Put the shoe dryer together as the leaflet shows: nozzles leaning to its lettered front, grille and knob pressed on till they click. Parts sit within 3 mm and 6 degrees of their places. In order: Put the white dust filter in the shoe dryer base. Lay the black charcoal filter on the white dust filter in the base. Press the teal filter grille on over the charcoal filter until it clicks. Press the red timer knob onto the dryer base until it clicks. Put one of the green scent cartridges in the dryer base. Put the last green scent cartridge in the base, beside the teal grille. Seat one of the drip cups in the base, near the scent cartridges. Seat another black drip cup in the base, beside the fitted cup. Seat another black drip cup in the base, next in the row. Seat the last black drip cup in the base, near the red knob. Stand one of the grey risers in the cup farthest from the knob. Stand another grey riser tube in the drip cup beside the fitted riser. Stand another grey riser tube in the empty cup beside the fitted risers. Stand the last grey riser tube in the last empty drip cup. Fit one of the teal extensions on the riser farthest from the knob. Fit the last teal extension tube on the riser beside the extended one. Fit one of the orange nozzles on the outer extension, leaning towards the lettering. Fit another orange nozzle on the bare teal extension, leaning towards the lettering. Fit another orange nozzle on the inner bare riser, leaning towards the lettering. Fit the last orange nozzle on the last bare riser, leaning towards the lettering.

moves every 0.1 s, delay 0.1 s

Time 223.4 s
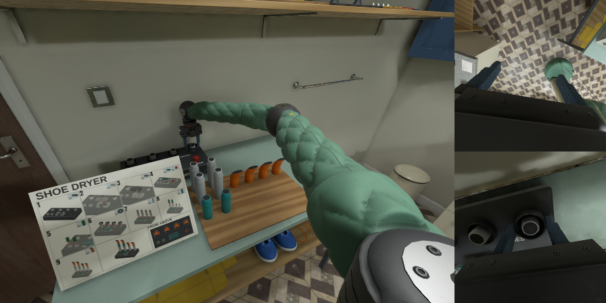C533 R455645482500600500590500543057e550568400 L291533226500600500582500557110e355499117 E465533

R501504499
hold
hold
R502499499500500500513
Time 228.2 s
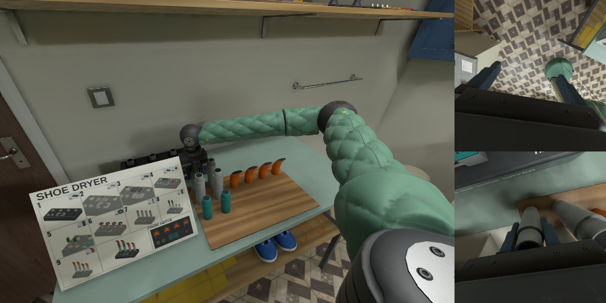C533 R466643419496600509591500542040e591563394 L290534226500600500582500557110e354499118 E465533

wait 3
R502495500
R502491500
R501489499
R501487499
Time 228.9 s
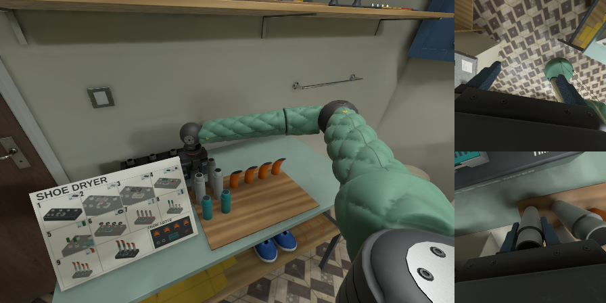C533 R466640419496600509591500542040e591562393 L290534226500600500582500557110e354499118 E465533

R501479500
R501469500
R500457500
R496448502e493481502
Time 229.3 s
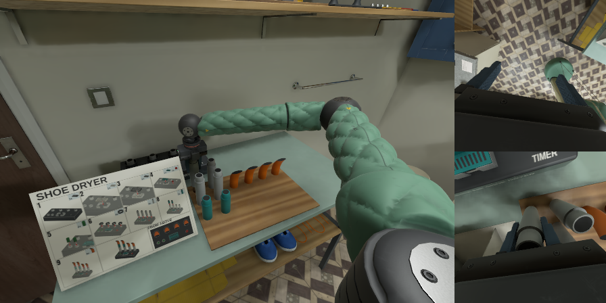C533 R466628419496599509591500542040e592558393 L290534226500600500582500557110e354499118 E465533

R484450505e480480506
R471459510
R457472515
R447483518
